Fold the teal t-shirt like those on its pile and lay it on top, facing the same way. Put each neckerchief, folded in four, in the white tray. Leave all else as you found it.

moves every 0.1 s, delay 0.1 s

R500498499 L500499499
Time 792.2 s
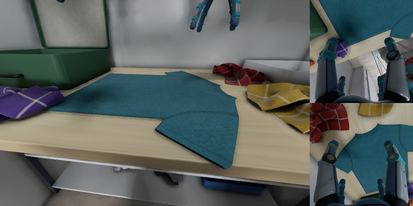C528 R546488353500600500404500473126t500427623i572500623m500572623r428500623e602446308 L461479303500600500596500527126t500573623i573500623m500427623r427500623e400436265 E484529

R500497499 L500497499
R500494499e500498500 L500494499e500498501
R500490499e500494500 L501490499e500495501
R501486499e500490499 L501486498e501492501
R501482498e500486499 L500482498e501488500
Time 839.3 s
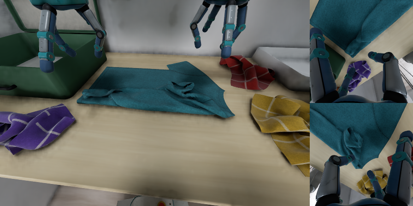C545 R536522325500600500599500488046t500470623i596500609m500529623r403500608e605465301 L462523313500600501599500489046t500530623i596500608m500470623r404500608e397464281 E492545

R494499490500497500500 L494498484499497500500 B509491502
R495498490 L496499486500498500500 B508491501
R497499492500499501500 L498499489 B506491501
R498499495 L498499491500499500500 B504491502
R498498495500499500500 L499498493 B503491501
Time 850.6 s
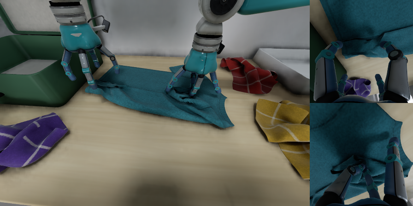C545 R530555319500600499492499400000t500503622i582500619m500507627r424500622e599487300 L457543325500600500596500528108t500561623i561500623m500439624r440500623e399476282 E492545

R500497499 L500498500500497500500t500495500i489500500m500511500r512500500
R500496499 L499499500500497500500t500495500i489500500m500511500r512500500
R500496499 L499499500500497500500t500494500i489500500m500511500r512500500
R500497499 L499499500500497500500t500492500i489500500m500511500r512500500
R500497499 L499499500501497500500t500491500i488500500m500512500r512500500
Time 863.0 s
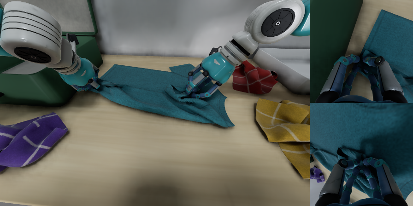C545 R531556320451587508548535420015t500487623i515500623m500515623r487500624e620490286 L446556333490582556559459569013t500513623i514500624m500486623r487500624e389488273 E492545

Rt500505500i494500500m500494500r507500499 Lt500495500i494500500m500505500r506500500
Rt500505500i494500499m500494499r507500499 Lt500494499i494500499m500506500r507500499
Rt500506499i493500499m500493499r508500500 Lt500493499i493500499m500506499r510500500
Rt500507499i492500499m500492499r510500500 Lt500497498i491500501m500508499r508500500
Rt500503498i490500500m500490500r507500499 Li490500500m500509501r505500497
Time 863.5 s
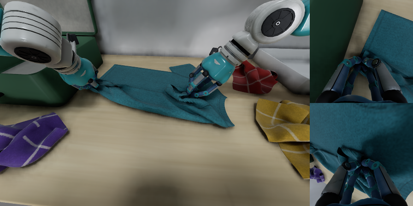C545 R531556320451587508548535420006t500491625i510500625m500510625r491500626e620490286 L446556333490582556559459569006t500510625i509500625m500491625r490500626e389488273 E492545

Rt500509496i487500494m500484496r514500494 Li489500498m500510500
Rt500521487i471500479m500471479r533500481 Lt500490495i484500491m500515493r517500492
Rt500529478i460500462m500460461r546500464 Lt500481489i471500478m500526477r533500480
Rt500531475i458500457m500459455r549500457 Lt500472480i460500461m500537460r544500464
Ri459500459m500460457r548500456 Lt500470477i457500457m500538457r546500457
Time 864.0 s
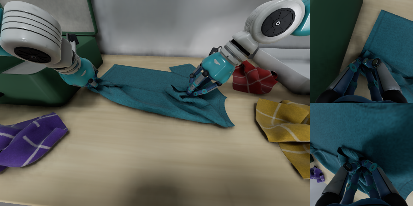C545 R531556320451587508548535420000t500494624i508500626m500507626r494500628e620490286 L446556333490582556559459569000t500509624i505500627m500495627r491500627e389488273 E492545

Rm500460459 Lt500470476i458500458m500538460r546500457
Ri460500460 Lm500537461
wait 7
R500497498 L500497498
R500495498 L500495497
R500492497 L501492497
R500490496 L501490496
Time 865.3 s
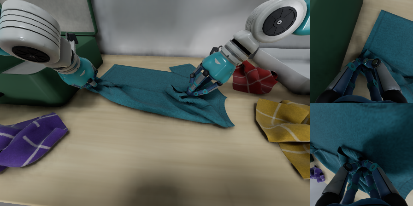C545 R531555320451587508548535420000t500494624i507500625m500507626r495500628e620489286 L446555332490582556559459569000t500508624i504500626m500495624r492500627e389488273 E492545

R501488496 L501488495
R501487496 L501487495
R500488496 L501488495
R500489497 L500489496
R500491497 L500491497
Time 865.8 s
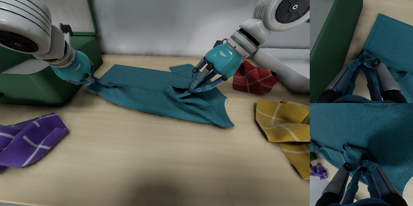C545 R531550318451587508548535420000t500494624i507500625m500507626r495500628e622486286 L446550330490582556560459569000t500508624i504500626m500495624r492500627e387485273 E492545

R501494498e502494500 L501493497
R501496499
hold
hold
hold
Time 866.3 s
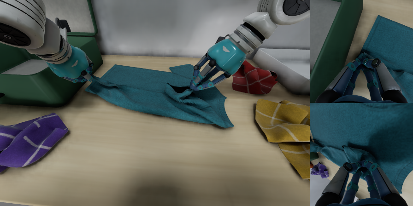C545 R531548318451587508548535420000t500494624i507500625m500507626r495500628e623484286 L446548329490582556559459569000t500508624i504500626m500495624r492500627e387484273 E492545

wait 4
R500496497500500499500 L500497498499500501500
R500493496500500498500 L500495496497501502500
R500489495500499497500 L500494494496501502500
R500487493500499496500 L499493492495501503500
R500486491500500495500 L499492491494501504500
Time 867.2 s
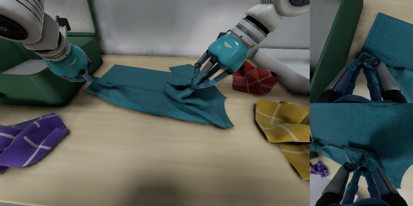C545 R531545316454588508550533420000t500494624i507500625m500507626r495500628e622483287 L446546327488584553561464571000t500508624i504500626m500495624r492500627e387483274 E492545

R500485491499500494500 L499491490493501504500
R500484490499499494500 L499492489493501504500
R500485490499499494500 L499493489493502504500
R500485489499499494500 L499494488492502504500
R500486488499499495500 L499494488492501504500
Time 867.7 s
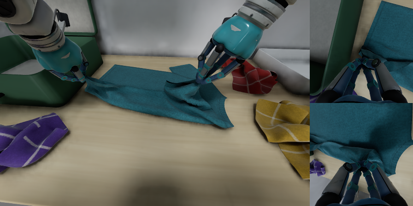C545 R531537311464593506554526420000t500494624i507500625m500507626r495500628e621478290 L445543322483589542566479572000t500508624i504500626m500495624r492500627e388478275 E492545

R500486488500499495500 L499495488493501504500
R500487488500499494500 L499495487493501504500
R500487488499499494500 L499496487493502504500
R500488488499499494500 L499498487493502504500
R500488488499499494500 L499499486493501503500
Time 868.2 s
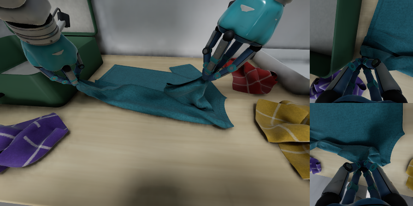C545 R532531305474596504558519421000t500494624i507500625m500507626r495500628e618474293 L444541315477593530569494572000t500508624i504500626m500495624r492500627e389476277 E492545

R500489487499499493500 L499499486493501502500
R499489486499499493500 L498499485492502502500t500471477
R499489486499499494500 L498499485492502502500e500495501
R500489485499499494500 L498499484493502502500
R500490485499498494500e488491507 L498499484493502502500
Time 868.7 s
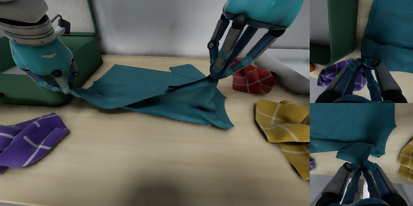C545 R532525298485599502561511422000t500494624i507500625m500507626r495500628e612469297 L443542307473595517571507570000t500508624i504500626m500495624r492500627e390474277 E492545

R500490485499498494500e487491507 L498499483493501502500
R499491485499499494500e487491508 L498500483493501502500
R499492485499499494500e487493508 L498501484493502502500
R500492487499499494500 L498500486494501501500
R500494489499499496500 L499500488496501501500
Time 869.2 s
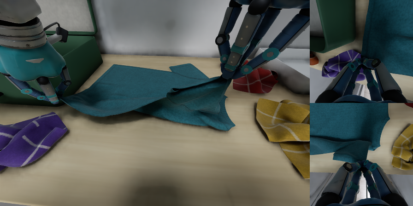C545 R531520290496600501564503423000t500494624i507500625m500507626r495500628e606464301 L442542298470595506573519566000t500508624i504500626m500495624r492500627e389474277 E492545

R500496492500499497500 L499500491497501501500
R500497496
hold
L500499499
hold
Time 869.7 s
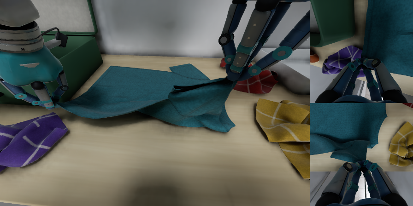C545 R532519288500600500565500424000t500494624i507500625m500507626r495500628e602463302 L441542295469595503573522565000t500508624i504500626m500495624r492500627e389474277 E492545

R500499499
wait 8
R500499498 L500499497
R500499496 L500499494
R500499494 L499500490
R501499493 L499501487
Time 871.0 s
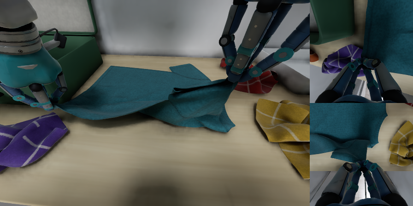C545 R531519287500600500565500424000t500494624i507500625m500507626r495500628e602463303 L441542294469595503573522565000t500508624i504500626m500495624r492500627e389474277 E492545

R501500492 L500501485
R501500491 L500501484
R500500490 L499501484
R500500491 L499500484
R500500492 L500500485
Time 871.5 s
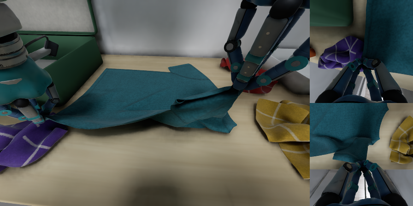C545 R532520282500600500565500424000t500494624i507500625m500507626r495500628e601464303 L441544285469595503573522565000t500508624i504500626m500495624r492500627e387476275 E492545

R501499492 L500500487
R501499494 L500500490
R500499496 L500500493
R500499497 L500500496
hold
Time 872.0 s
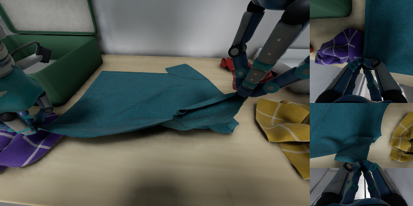C545 R532520279500600500565500424000t500494624i507500625m500507626r495500628e600464303 L441544280469595503573522565000t500508624i504500626m500495624r492500627e386477275 E492545

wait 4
R500499503 L500497502
R500499507 L500496506
R499499510 L500496510
R499499513 L500495512
R499499516 L500494514
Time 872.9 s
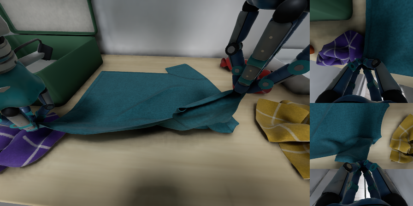C545 R532520282500600500565500424000t500494624i507500625m500507626r495500628e601464303 L440544283469595503573522565000t500508624i504500626m500495624r492500627e386476275 E492545

R500500518 L500495515
R500500518 L500496515
R500500518499500500500 L500497514
R500501518498500501500 L500499512499500500500
R500502518497500501500 L500500511498500501500
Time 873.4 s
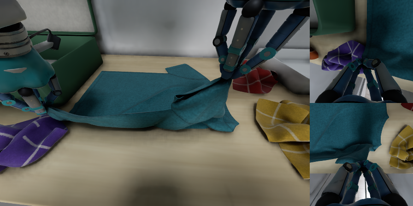C545 R531521292500600499565499424000t500494624i507500625m500507626r495500628e603465302 L440542291469595502573522565000t500508624i504500626m500495624r492500627e388474276 E492545

R501504518497500500500 L500500511498500501500
R501505518496500500500 L500500511498499501500
R500506518496500500500 L501501510498499501500
R500507518497500500500 L501501510498500501500
R501508517497500500500 L500502510498500501500
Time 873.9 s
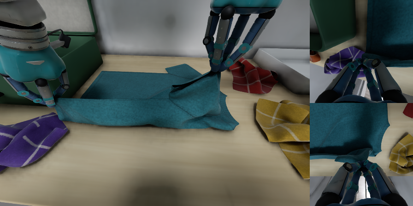C545 R532524303499600492565494424000t500494624i507500625m500507626r495500628e604467301 L441543297467595498572526564000t500508624i504500626m500495624r492500627e391475278 E492545

R501508516496500501500 L500502509498500500500
R501509515497500501500 L501502508497500500500
R501509515497500500500 L501502508497499501500
R500510514497500500500 L501503508498499501500
R500510513497500500500 L501504508498500500500
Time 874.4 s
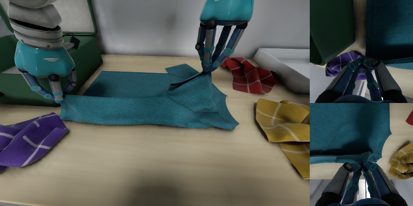C545 R532529312499599485565490424000t500494624i507500625m500507626r495500628e603471302 L441545303466594493571530563000t500508624i504500626m500495624r492500627e394476280 E492545

R501511513497500500500 L500504507498500500500
R501513513497500501500 L500504506498500500500
R501514512497500501500 L501505507497499500500
R501514512497500500500 L501506507497499500500
R500514511497500500500 L500506506498500500500
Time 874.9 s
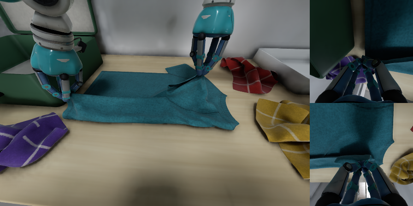C545 R532537319498598479565485425000t500495624i507500625m500508626r495500628e600475303 L441548307466593488571533562000t500508624i504500626m500495624r492500627e397478281 E492545

R500515510498500500500 L500506505498500500500
R501515509498500500500 L501505505
R502515509 L501506505499500500500
R501515508 L500506505
R500516507 L500506504
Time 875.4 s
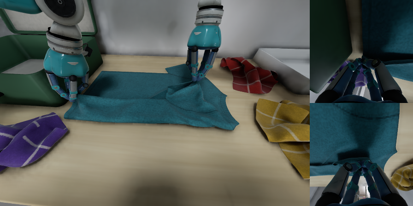C545 R533546325498597474565482426000t500495623i507500625m500508626r495500628e596480303 L442552310466593485570536561000t500508624i504500626m500495624r492500627e401480282 E492545

R500515506 L500505503
R501513505 L501505502
R501510503 L501503502
R500507502 L500502501
hold
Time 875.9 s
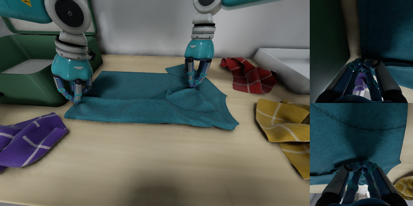C545 R533554328498597474565482426000t500495623i507500625m500508626r494500628e593484303 L442555313466593484570536561000t500508624i504500626m500495624r492500627e403482283 E492545

hold
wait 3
R500499499t500529477i461500461r546500459 Li459500459m500537462
Rt500523482i467500470m500466468r540500467 Lt500477483i466500470m500531471r539500467
Rt500506494i487500488m500486487r519500486 Lt500493493i488500488m500511489r517500486
Rt500490499i507500497m500506496r493500495 Lt500508499i512500498m500491498r494500495
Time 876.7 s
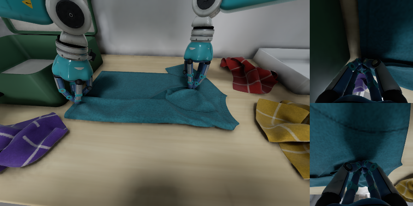C545 R533555329498597475565482426000t500495623i507500625m500508626r494500628e593485303 L442556313466593485570536561000t500508623i504500626m500495624r491500627e403482283 E492545

Rt500486500i512500499m500511498r486500496 Lt500511500i516500498m500486499r490500496
Rt500485501i512500500m500511499r484500495 Lt500513502i515500499m500487501r489500497
Rt500491501 Lt500507501i508500500m500492502r491500500
Rt500498500i503500500m500503500r495500500 Lt500502500m500497501r496500501
Rt500499500r497500501 Lt500499500r500500501
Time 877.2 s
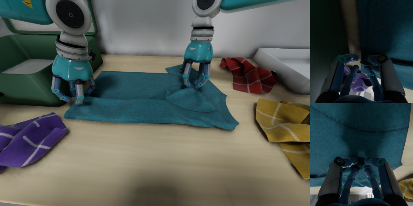C545 R533555329498597475565482426027t500479623i519500623m500519623r480500621e593485303 L442556313466593485570536561025t500520623i519500623m500482623r481500622e403482283 E492545

Rt500506498i491500497m500491497r508500498
Rt500513494i482500491m500482491r517500492 Lr501500500
Rt500517491i476500486m500476486r524500487
Rt500511494i484500491m500485491r516500491
Rt500503499i495500498m500495498r505500498
Rt500500501i499500501m500499501r501500501
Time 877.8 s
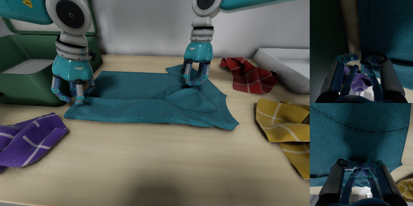C545 R533555329498597475565482426003t500490618i506500617m500506617r492500617e593485303 L442556313466593485570536561024t500519623i519500623m500482623r481500623e403482283 E492545

R500496501t500498502i502500502m500502502r498500502 L501496501
R501492503t500498502i503500502m500503502r497500502 L503492502t500501500i501500500m500499500r499500500
R501487506t500497502i504500502m500504502r496500502 L505487505t500506500i506500500m500494500r494500500
R501483508500499500500t500493502i509500503m500509503r492500503 L506483507
R501479510501496501500t500489502i514500503m500514503r488500503 L506479509501500497500
R501477511504491501500t500490502i513500503m500513503r488500503 L506476511503500494500
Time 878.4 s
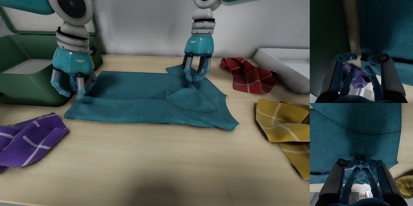C545 R533551332498597475565482426013t500486621i511500621m500511620r487500620e592482304 L444551315466593485570536561032t500523623i523500623m500478623r477500623e404480284 E492545

R500476510506488501500 L506476512504500492500
R500476509507487501500 L505476513504500491500
R501476510507487501500i502500500 L505476514504500491500
R501476510507487501500 L505476514504500492500
R501477509506487501500 L504476514504500492500
